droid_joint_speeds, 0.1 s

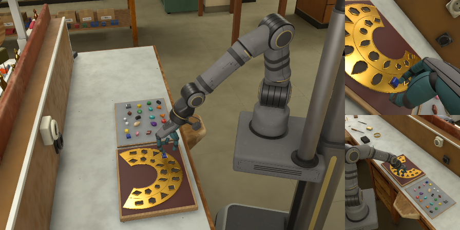R joints -85 12 -50 122 4 20 13, 394 246 45, -10 -4 -99, 92 38 -11, 14, tips 13 21 104, 13 58 106, 5 36 62. Torso joints 532. Base. Camera 155 1106 808, 20 -79 -57, -97 -23 -3

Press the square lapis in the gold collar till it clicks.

[0.09, 0.07, 0.09, 0.03, 0.10, -0.09, -0.06, 0.83, 0.000, 0.000, 0.000, 0.000, 0.000, 0.000, 0.000, 0.000, 0.000, 0.000, 0.000, 0.000, 0.00]
